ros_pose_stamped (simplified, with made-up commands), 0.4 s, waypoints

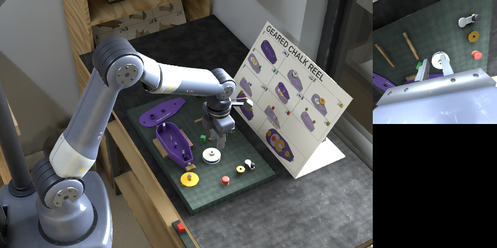R 522 149 83, 1 0 -100, 24 -97 0, 31. Base. Camera 206 -934 1273, 14 69 -71, 98 -20 0
pose: {position: {x: 0.5217, y: 0.1490, z: 0.0831}, orientation: {x: -0.992, y: -0.123, z: -0.005, w: 0.002}}
gripper: {position: 0.0307}
base: {forward: 0.0000, left: 0.0000, turn_left: 0.000}

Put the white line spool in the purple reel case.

pose: {position: {x: 0.5007, y: 0.1311, z: 0.0600}, orientation: {x: -0.990, y: -0.144, z: -0.002, w: 0.003}}
gripper: {position: 0.0077}
